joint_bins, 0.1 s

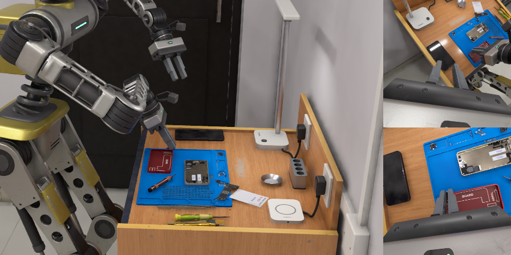R joints 59 2 -101 102 -153 88 94, 350 94 39, 49 11 -86, 21 -98 0, 6. L joints 44 111 -66 143 -98 28 2, 319 294 190, 50 -36 -79, -57 -82 0, 28. Torso joints 388. Base. Camera 797 -1607 825, -20 90 -38, 97 23 3

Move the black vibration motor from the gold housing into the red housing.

129 125 125 127 128 129 133 17 128 129 129 128 130 129 127 64 127 128 128 128
